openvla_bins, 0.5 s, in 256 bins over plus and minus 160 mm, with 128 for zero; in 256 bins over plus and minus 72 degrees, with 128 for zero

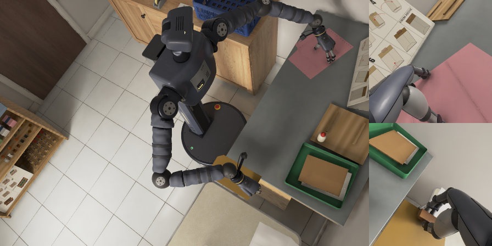R 343 319 1512, 25 35 90, 80 45 -40, 15, tips 15 30 124, 24 60 125, 7 60 125, -10 43 56, -22 42 51. L 804 -396 1753, 27 37 89, -54 -70 46, 96, tips 13 13 123, 24 -106 124, 5 -106 125, -10 -41 66, -21 -40 59. Base. Camera 2454, -25 -35 -90

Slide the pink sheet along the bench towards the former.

128 128 128 128 128 128 0 128 128 128 128 128 128 128 128 128 128 128 128 128 128 128 76 189 119 126 125 121 255 130 128 128 128 128 128 128 128 128 128 128 128 128 128 128 128 128 128
